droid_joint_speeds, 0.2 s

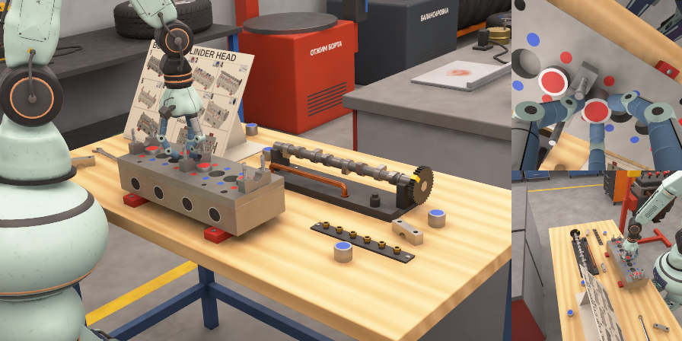R joints 25 4 142 4 28 -118, 242 -129 129, -2 -2 -100, 1 100 -2, 28, tips 0 -23 146, 19 11 146, -18 11 145. Torso joints 267. Base. Camera -648 -1248 655, 65 66 -38, 69 -72 -6

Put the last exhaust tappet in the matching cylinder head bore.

[0.00, 0.01, -0.01, 0.00, 0.00, 0.00, 0.91, 0.000, -0.058, 0.034, 0.071, 0.044, 0.058, -0.066, 0.042, 0.055, 0.000, 0.000, 0.000, 0.00]
